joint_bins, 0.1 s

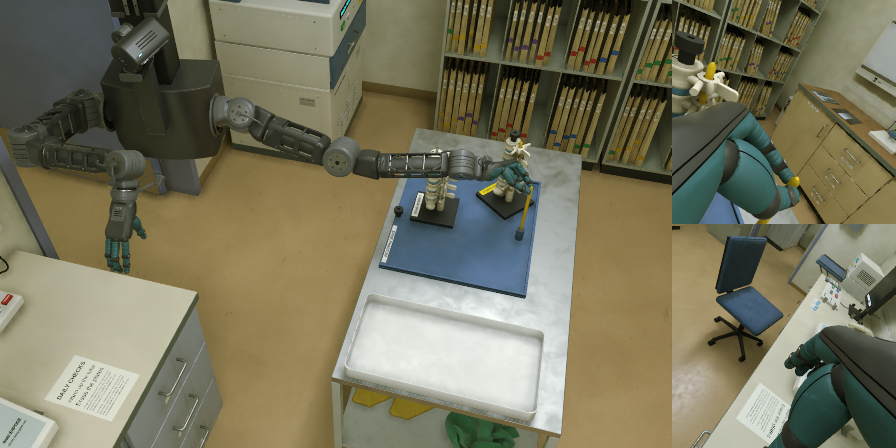R joints 110 7 -87 76 71 -90 76, 592 72 326, 3 2 -100, 99 -12 3, 96, tips 15 -12 123, 21 106 124, 4 106 125, -13 107 122. L joints 43 65 62 30 -48 -41 104, 177 1104 222, 41 76 -50, 88 -47 0, 0, tips 15 -35 124, 16 -54 125, 7 -45 63, -10 -43 56. Torso joints 314. Base. Camera 1669 704 1604, -69 -8 -72, -9 100 -2

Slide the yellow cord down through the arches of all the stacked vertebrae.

128 128 128 128 128 128 128 255 128 128 128 128 128 128 128 128 128 128 128 128 132 129 124 130 130 125 125 0 128 128 128 128 128 128 128 128 128 128 128 128 128 128 128 128
